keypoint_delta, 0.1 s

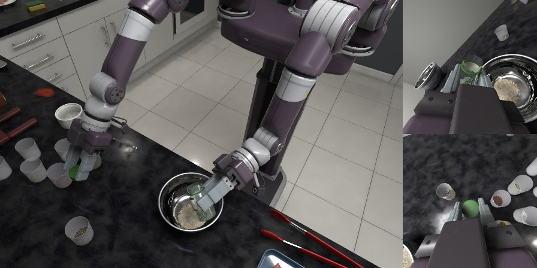R -298 549 377, -41 76 -51, -79 0 62, 41. L 13 528 285, -75 24 -62, -27 74 62, 42. Camera 670, 2 73 68, 100 -3 0

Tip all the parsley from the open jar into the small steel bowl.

R500500500492500506508500493 L500500498505494493496507508
